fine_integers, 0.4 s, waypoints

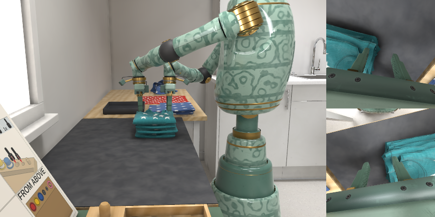R 371 -50 890, 2 10 -99, -23 97 9, 52. L 507 -19 890, -5 9 -99, 22 -97 -10, 52. Base. Camera 144 1400 1180, 17 -97 -20, -98 -17 -1
37132,-4954,88977,-3541,30842,1536,5199,50731,-1925,88983,-30294,-3371,675,5249,0,0,0

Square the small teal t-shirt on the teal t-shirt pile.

37766,-7391,88677,-3439,30770,227,5199,51298,-4355,88698,-31164,-3439,664,5249,-1,-6,0
